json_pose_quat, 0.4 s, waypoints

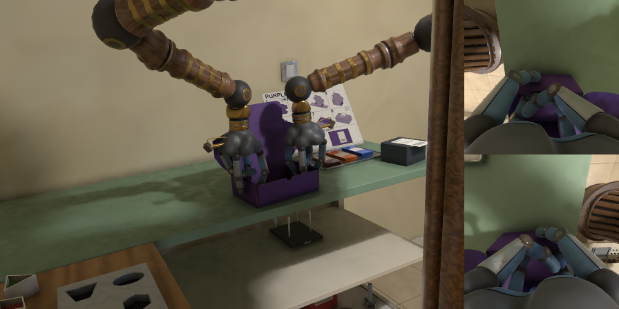R 653 -136 892, 0 -10 -99, -69 72 -8, 0, tips 0 29 118, 3 -8 176, -1 26 178, -27 3 182. L 657 104 901, 0 2 -100, 62 79 2, 0, tips 0 -34 122, 15 -1 179, -4 -38 181, -38 -7 183. Base. Camera -370 563 1299, 89 -38 -25, -41 -91 -9
{"right": {"position": [0.653, -0.136, 0.892], "rotation": [0.018, 0.372, -0.927, 0.048], "gripper": 0.000, "thumb": [0.000, 0.029, 0.118], "index": [0.003, -0.008, 0.176], "middle": [-0.001, 0.026, 0.178], "ring": [-0.027, 0.003, 0.182]}, "left": {"position": [0.657, 0.104, 0.901], "rotation": [0.002, -0.325, -0.946, -0.012], "gripper": 0.000, "thumb": [0.000, -0.034, 0.122], "index": [0.015, -0.001, 0.179], "middle": [-0.004, -0.038, 0.181], "ring": [-0.038, -0.007, 0.183]}, "base": [0.000, 0.000, 0.000]}

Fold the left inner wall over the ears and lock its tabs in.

{"right": {"position": [0.652, -0.137, 0.889], "rotation": [0.021, 0.371, -0.927, 0.050], "thumb": [0.000, 0.041, 0.117], "index": [0.002, -0.007, 0.176], "middle": [0.000, 0.027, 0.179], "ring": [-0.019, 0.003, 0.180]}, "left": {"position": [0.657, 0.104, 0.898], "rotation": [0.007, -0.325, -0.946, -0.016], "thumb": [0.000, -0.034, 0.121], "index": [0.016, -0.001, 0.179], "middle": [-0.002, -0.047, 0.183], "ring": [-0.043, -0.002, 0.184]}}
